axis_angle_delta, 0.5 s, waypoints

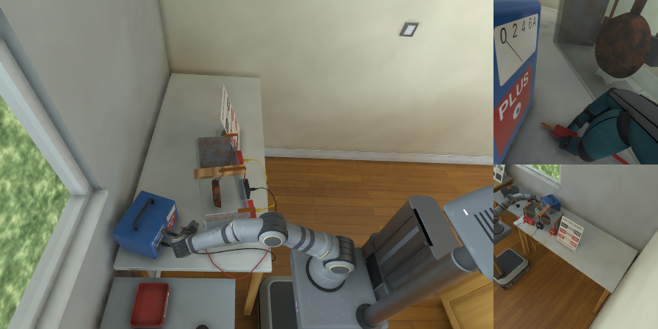R 602 -168 832, 39 -26 -88, -59 -81 -3, 0, tips 13 32 104, 13 52 106, 6 37 54. Base. Camera 432 383 1906, -6 -65 -76, -100 2 7

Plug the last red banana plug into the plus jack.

position: 0.5 0.0 1.0; rotation: -0.23 0.16 0.96 6.2; thumb: 0.2 1.4 -0.6; index: 0.2 -1.7 -0.7; middle: 0.0 0.1 -0.1
base: 0.0 0.0 0.0
